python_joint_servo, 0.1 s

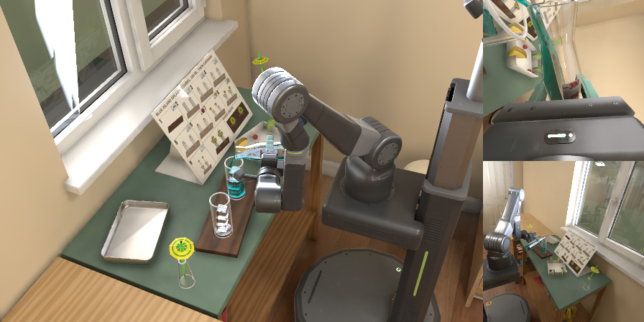R joints -55 54 123 -56 91 -87, 366 49 181, 35 -94 -2, -8 -5 100, 57. Torso joints 469. Base. Camera -104 1158 1220, 34 -66 -67, -91 -41 -6
arm.servo_j([-0.952, 0.938, 2.148, -0.974, 1.585, -1.523])
arm.gripper.move(0.057)
torso.move(0.469)
base.move(0.000, 0.000, 0.000)

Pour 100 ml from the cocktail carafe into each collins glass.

arm.servo_j([-0.952, 0.936, 2.148, -0.974, 1.586, -1.527])
arm.gripper.move(0.046)
